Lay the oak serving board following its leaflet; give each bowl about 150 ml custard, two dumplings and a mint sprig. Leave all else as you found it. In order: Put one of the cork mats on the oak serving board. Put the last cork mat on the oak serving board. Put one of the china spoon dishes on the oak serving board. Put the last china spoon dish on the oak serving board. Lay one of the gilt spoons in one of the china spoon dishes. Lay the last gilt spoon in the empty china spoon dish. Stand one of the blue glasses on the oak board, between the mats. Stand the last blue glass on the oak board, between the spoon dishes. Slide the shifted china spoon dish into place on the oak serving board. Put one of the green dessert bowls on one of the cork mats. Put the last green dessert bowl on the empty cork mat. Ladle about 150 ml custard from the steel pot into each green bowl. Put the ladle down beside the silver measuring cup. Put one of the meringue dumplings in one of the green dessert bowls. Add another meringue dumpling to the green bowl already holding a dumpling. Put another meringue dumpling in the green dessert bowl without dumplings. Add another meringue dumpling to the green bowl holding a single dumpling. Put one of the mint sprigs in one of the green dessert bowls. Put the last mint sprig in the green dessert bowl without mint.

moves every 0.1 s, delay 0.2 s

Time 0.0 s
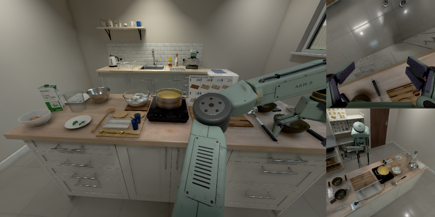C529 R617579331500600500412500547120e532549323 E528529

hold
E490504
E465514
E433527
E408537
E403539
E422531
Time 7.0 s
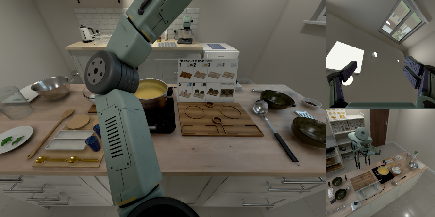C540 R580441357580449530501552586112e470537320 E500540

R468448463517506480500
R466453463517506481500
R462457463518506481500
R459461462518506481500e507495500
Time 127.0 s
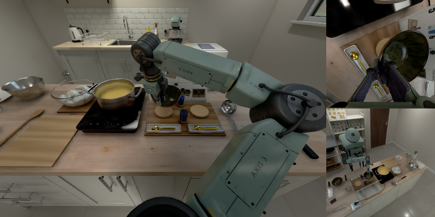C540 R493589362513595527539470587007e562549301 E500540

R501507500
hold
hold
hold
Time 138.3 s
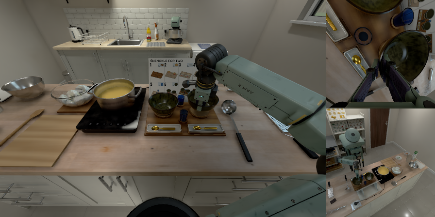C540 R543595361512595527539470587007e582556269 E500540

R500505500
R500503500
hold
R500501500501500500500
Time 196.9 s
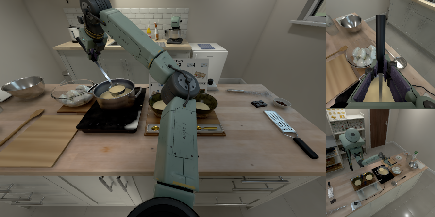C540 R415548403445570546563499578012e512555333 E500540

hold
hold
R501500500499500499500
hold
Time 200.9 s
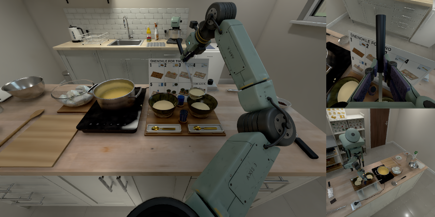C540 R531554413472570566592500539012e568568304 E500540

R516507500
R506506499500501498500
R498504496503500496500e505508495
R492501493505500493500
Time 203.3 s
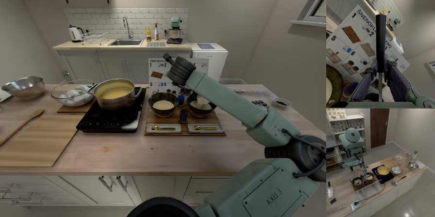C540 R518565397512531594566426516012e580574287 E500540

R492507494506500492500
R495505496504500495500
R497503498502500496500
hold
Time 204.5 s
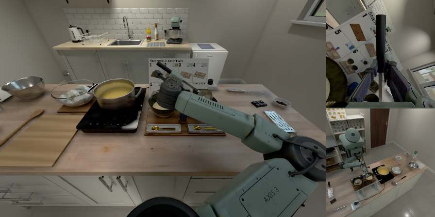C540 R513569393516516597552415506012e580576288 E500540

R504495503497500504500
R509491506493500509500
R513488509490500513500
R515487510489500515500
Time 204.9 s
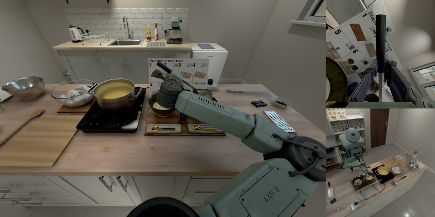C540 R515568394515520597555417508012e580575288 E500540

R516487512488500516500
R516488512488500515500
R517490512488500515500
R518491513489500516500
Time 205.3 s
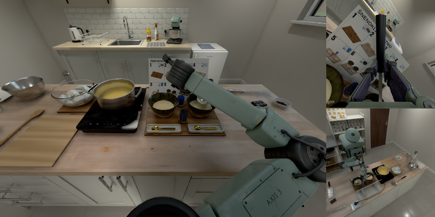C540 R521563399509538592572434520012e579573288 E500540

R519492514489500516500
R519493514488500515500
R519493513488500515500
R519494513489500516500
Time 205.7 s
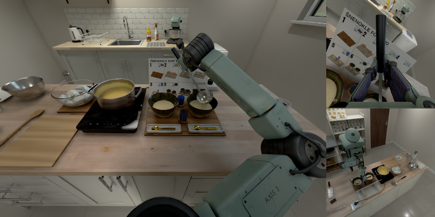C540 R528560404498554584585456530012e577572292 E500540

R517496512490500514500
R514497510492500511500
R509494504495500506500
R506491499
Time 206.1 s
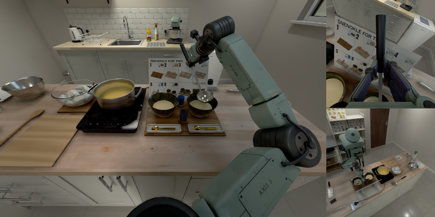C540 R536558409485565575592481535012e574571297 E500540

R503492493499496498500
R502494489499490496500
R503498484500485494500
R503501481500483492500
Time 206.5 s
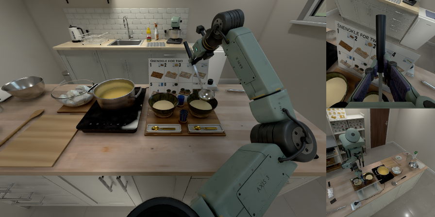C540 R538555408481567572590484540012e574569297 E500540

R503504478499482491500
R503505478499481491500
R503507478499481492500
R504508478499482492500
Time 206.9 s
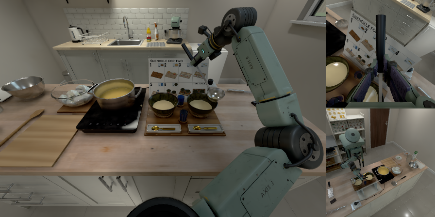C540 R539556400471570566576474560012e576572293 E500540

R504510477499482491500
R504511477499481491500
R505513477499481491500
R505513477499482491500
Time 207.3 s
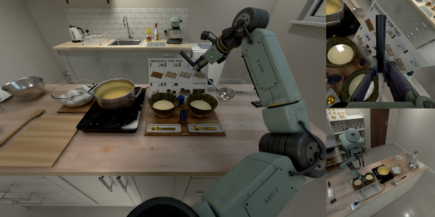C540 R541559391464574557554466577012e579575290 E500540

R505514477499482491500
R506514477499482491500
R507515477499482492500
R508516477499481491500e506499486
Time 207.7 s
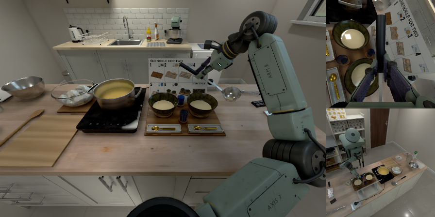C540 R543565381460579546527462588012e581578287 E500540

R509517477499481491500e508490478
R510516477499482491500e507488479
R511516476500482491500e507490478
R512516477500482491500e506486477
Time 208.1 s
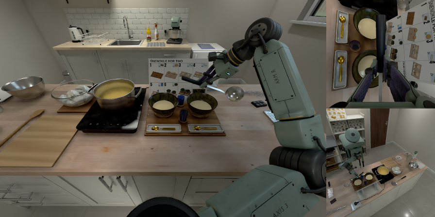C540 R546572372459584535497461592012e583576280 E500540

R513517478499482491500e505487477
R514517478499482491500e503486481
R515516479499482491500e502484481
R517516478500481491500e502483477
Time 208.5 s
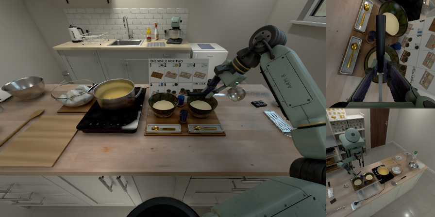C540 R551579363462589524469463588012e586572271 E500540

R517516478500481491500e501484480
R518517479500482490500e501487480
R519517481500482491500e500488483
R520516481500482491500e499486482
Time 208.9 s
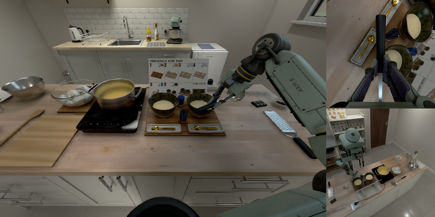C540 R558586354468594514442469575012e586566262 E500540

R521516481499482491500e499491484
R522515482500482491500
R523516482500482491500
R524515484500482491500
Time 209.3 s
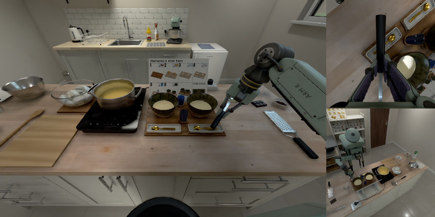C540 R566593346477597506421478558012e586563256 E500540

R525515484500482490500e499493485
R525516485500482490500e498489483
R525516485500482491500e499495484
R525516487500483492500
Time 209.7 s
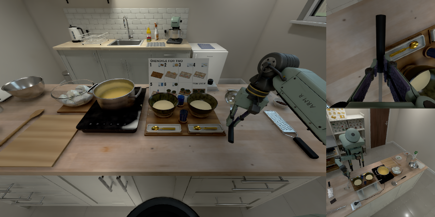C540 R576600339488599501407489535012e586562250 E500540

R521513490500486493500
R515511493500490495500
R508513496501495497500
R503517499
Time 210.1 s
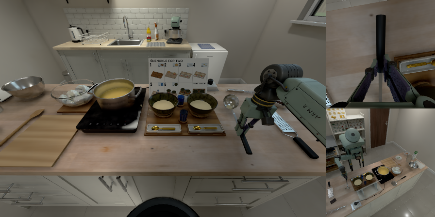C540 R585606334499600499401499513012e587564246 E500540

R500516500
R500513500
R500508500
R500505500
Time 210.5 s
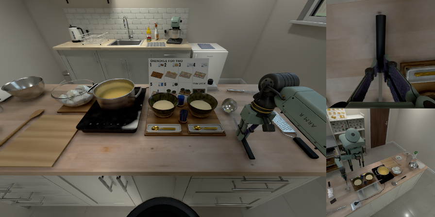C540 R586613333500600500401500511012e587568244 E500540

hold
hold
hold
hold
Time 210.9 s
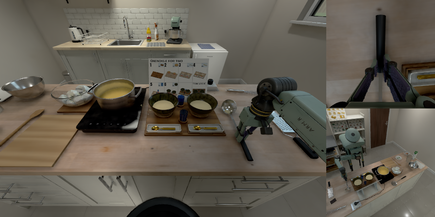C540 R587614333500600501401500511012e588569244 E500540

hold
hold
hold
R500501500499499500540
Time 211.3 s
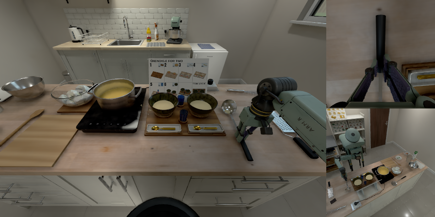C540 R586614333500600501401500511012e588569244 E500540

R500501500499499500540
R500501500499500500540
R500500500499500500540
R500500500500500500540
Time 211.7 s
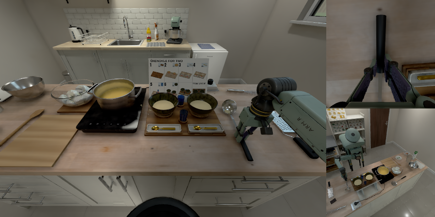C540 R586614333500600500400500510023e588569244 E500540

R500500500500500500540
R500500499500500500540
R500500500500500500540
R500500500500500500540
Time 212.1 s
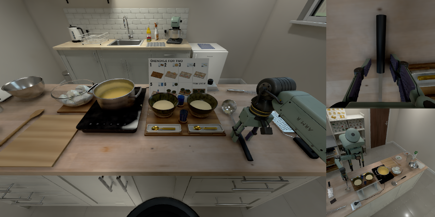C540 R586615333500600500400500510058e588568244 E500540

R500500500500500500540
hold
hold
hold
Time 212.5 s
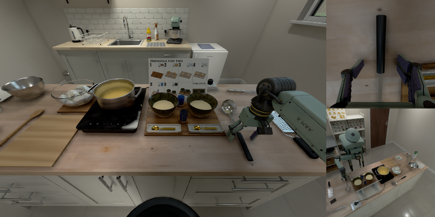C540 R587615333500600500400500510093e588568244 E500540

hold
R500498500
R500488500
R499477500
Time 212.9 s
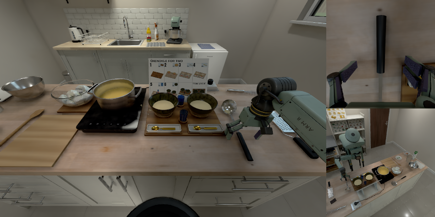C540 R587614333500600500400500510111e588568244 E500540

R499474500
R496477502500501500500
R485480505499504501500
R472481508499508502500
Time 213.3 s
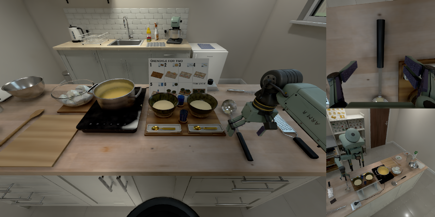C540 R586606333500600500401500510111e587564245 E500540

R461481511499513502500
R456482512499517503500
R455483513500519504500e493480516
R457485513500520504500
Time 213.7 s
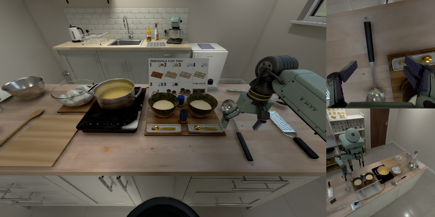C540 R574598337498600499403498524111e585558251 E500540

R459487513499520504500
R460488513499520505500
R462489513500520505500e494491517
R462490513500520504500e497499520
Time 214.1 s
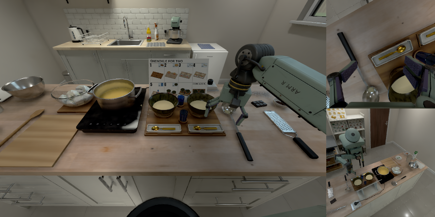C540 R556592342493600500414494550111e582550258 E500540

R463491514499520504500e496498521
R463492514499520504500e494495520
R463492514499520504500e495500521
R463492513500520504500e495501521
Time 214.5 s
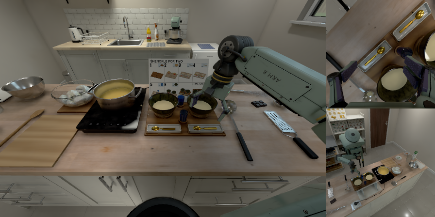C540 R541588348488599502432490573111e579548266 E500540

R464493514500520504500e494500521
R466493514500519504500e494501521
R466493514499520504500e494505524
R466494514499520504500e493506525
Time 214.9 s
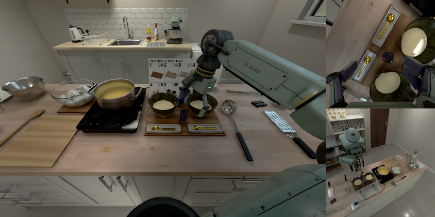C540 R525585354484599505456488589111e577548275 E500540

R465494514500520504500e492506525
R464493515500520504500e491505525
R465494515500520504500e488499523
R466495514500520504500e487500523
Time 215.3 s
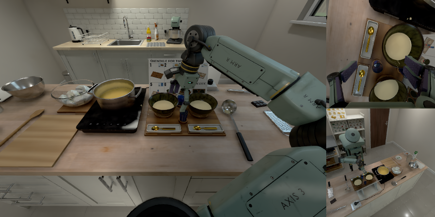C540 R511582360481598509484487598111e573550286 E500540

R465495514499520504500e486501524
R464494515499520504500e485504526
R464494515500520504500e483502526
R464494515500520504500e481504527
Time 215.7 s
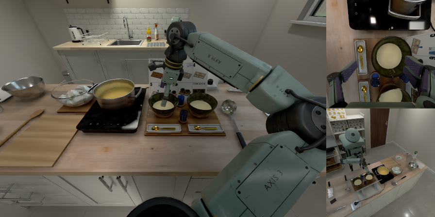C540 R497580366479597514514489598111e567550296 E500540

R464494515500520504500e479502526
R463494515500520504500e477498524
R463494515500520504500e474499525
R462494516500520504500e472497524
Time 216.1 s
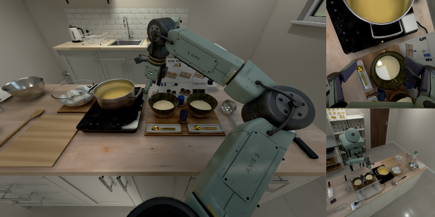C540 R482577372479596519542491590111e558550307 E500540

R461494517500519504500e469497523
R459493517500520504500e465498525
R458493517500520504500e462497523
R458493518500519504500e461499522
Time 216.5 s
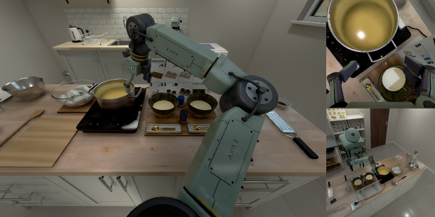C540 R466574379480595525566494575111e545549318 E500540

R458494517500518503500e458501521
R462497515500516503500e461499517
R470499512500511502500
R480500509501505501500
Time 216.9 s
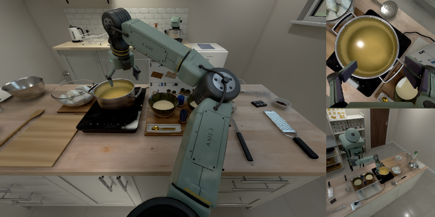C540 R448572386483594528584499555111e528549326 E500540

R489502505
R495502503
R499502501
hold
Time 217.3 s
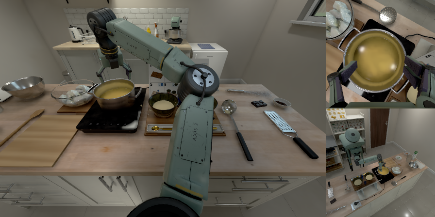C540 R441572389484594530588500548111e523548328 E500540

hold
R500500500
B500501500
B501504500
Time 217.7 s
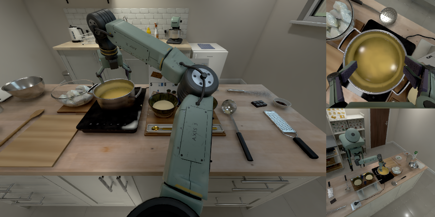C540 R441573389484594530587500549111e523549328 E500540

B503510500
B506517500
B509523500
B510528500
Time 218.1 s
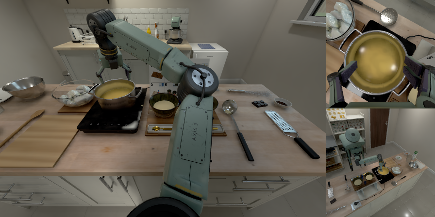C540 R441572389483594530587500549111e521549328 E500540

B512534500
R500500500500501500500 B513539500
B515541500
B515543500
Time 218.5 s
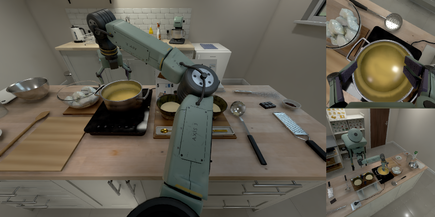C540 R441572389483594530587500548111e520549329 E500540

B515542500
B515542500
B514541500
R500500500 B514539500
